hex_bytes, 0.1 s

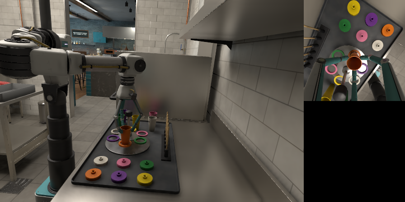R -95 344 751, 0 100 0, -100 0 6, 43, tips 0 -28 199, 23 13 199, -25 14 199. Base. Camera 462, 2 26 96, 100 -6 0

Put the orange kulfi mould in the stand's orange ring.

8007FE843800800800D6B800800800800800800800800800800800800
